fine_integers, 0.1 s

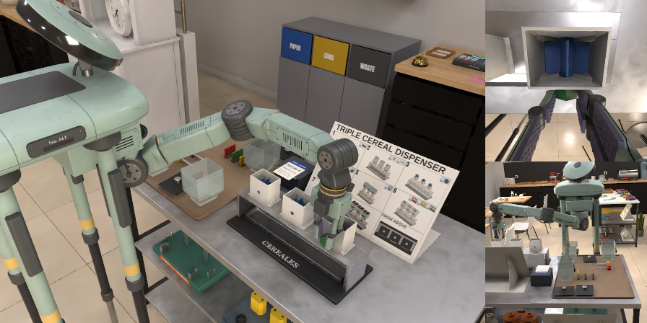R 442 -570 169, 0 0 -100, -3 -100 0, 30. Base. Camera -250 -961 892, 59 59 -54, 71 -71 0
44247,-57027,16945,31366,-414,75,2988,0,0,0

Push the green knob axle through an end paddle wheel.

44702,-57032,16896,31328,-421,283,2100,-7,11,-1
